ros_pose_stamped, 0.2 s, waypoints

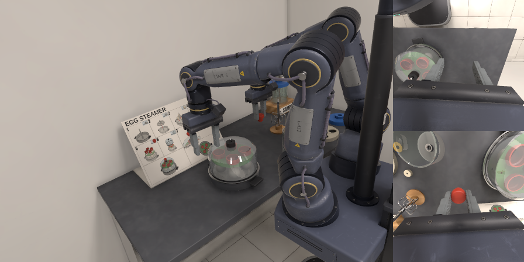R 418 -66 196, 0 0 -100, 7 100 0, 30. L 303 320 271, 0 0 -100, 15 99 0, 61. Camera -281 753 688, 74 -51 -44, -62 -77 -15
right_pose: {position: {x: 0.4177, y: -0.0661, z: 0.1965}, orientation: {x: 0.036, y: 0.999, z: -0.002, w: 0.000}}
right_gripper: {position: 0.0302}
left_pose: {position: {x: 0.3026, y: 0.3204, z: 0.2709}, orientation: {x: 0.076, y: 0.997, z: 0.001, w: 0.001}}
left_gripper: {position: 0.0613}

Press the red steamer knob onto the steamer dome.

right_pose: {position: {x: 0.4146, y: -0.0092, z: 0.2049}, orientation: {x: 0.024, y: 1.000, z: 0.002, w: 0.001}}
right_gripper: {position: 0.0000}
left_pose: {position: {x: 0.3024, y: 0.3202, z: 0.2710}, orientation: {x: 0.076, y: 0.997, z: 0.001, w: 0.001}}
